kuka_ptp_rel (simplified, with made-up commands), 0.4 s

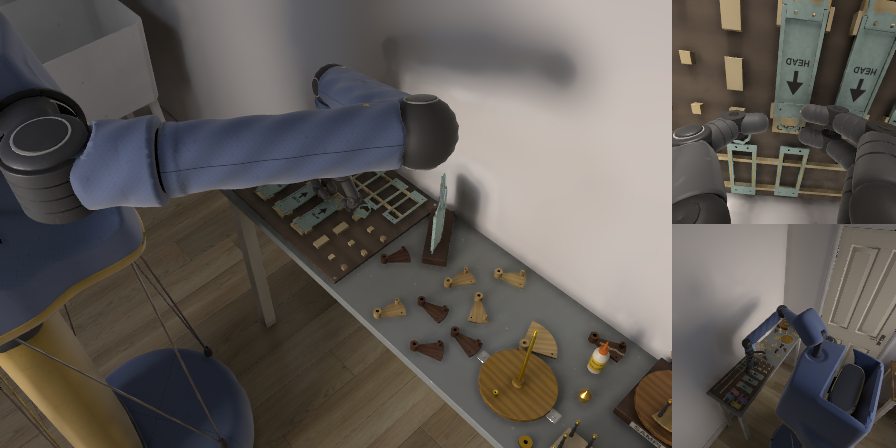R joints 88 29 -113 110 -68 -11 71, 652 -94 836, 1 -1 -100, -15 99 -1, 36, tips 0 -30 159, 15 29 160, -15 29 160. Torso joints 790. Base. Camera 58 -1063 2033, 34 56 -75, 82 -57 -5

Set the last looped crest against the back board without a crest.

PTP_REL {A1 1.87, A2 3.66, A3 -1.94, A4 -2.14, A5 1.64, A6 2.06, A7 -15.67}
GRIP(35.0)
SET_torso({t1 -1.0})
